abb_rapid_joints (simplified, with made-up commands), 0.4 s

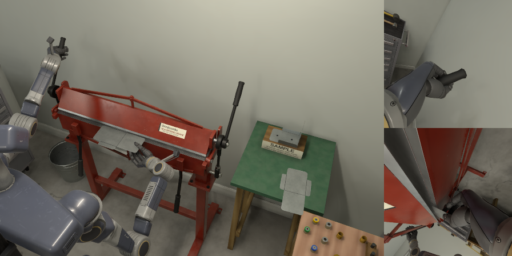R joints 34 29 -34 86 76 -71 114, 578 -81 825, 39 87 29, 21 23 -95, 0, tips 15 40 124, 24 50 124, 4 51 125, -12 51 122, -27 49 108. L joints 19 86 -17 25 -15 -42 115, 846 454 1046, 95 -8 -31, -7 -100 6, 0, tips 16 -46 122, 22 -53 125, 5 -48 124, -12 -47 122, -28 -49 109. Torso joints 407. Base. Camera -290 -723 1945, 66 28 -69, 39 -92 0
T_ROB_R: MoveAbsJ [34.4,28.5,-33.5,85.7,76.4,-71.2,113.7], v10, fine, tool0;
T_ROB_R: g_MoveTo 0.0;
T_ROB_R: Set_thumb [15.2,40.4,123.8];
T_ROB_R: Set_index [23.7,50.5,124.5];
T_ROB_R: Set_middle [4.5,51.3,125.3];
T_ROB_R: Set_ring [-12.1,51.0,122.2];
T_ROB_R: Set_little [-27.4,48.6,108.2];
T_ROB_L: MoveAbsJ [18.7,85.8,-17.4,24.9,-15.1,-41.9,114.8], v10, fine, tool0;
T_ROB_L: g_MoveTo 0.0;
T_ROB_L: Set_thumb [15.7,-46.1,121.9];
T_ROB_L: Set_index [21.6,-52.6,125.2];
T_ROB_L: Set_middle [5.2,-47.7,124.5];
T_ROB_L: Set_ring [-12.4,-47.2,121.9];
T_ROB_L: Set_little [-28.1,-49.3,109.0];
Set_torso [407.3];
Set_base [0.0,0.0,0.0];

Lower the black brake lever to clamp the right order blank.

T_ROB_R: MoveAbsJ [34.5,28.4,-33.4,86.0,76.7,-71.6,114.8], v10, fine, tool0;
T_ROB_R: Set_thumb [18.0,70.4,108.8];
T_ROB_R: Set_index [19.7,36.7,117.5];
T_ROB_R: Set_middle [4.9,41.9,120.1];
T_ROB_R: Set_ring [-11.6,47.7,120.8];
T_ROB_R: Set_little [-27.0,49.2,109.1];
T_ROB_L: MoveAbsJ [19.5,84.4,-16.9,28.7,-14.1,-43.9,113.1], v40, fine, tool0;
T_ROB_L: Set_thumb [21.5,-70.2,108.9];
T_ROB_L: Set_index [19.9,-36.2,117.3];
T_ROB_L: Set_middle [5.1,-40.3,120.4];
T_ROB_L: Set_ring [-12.4,-47.1,121.9];
T_ROB_L: Set_little [-28.0,-49.2,109.0];
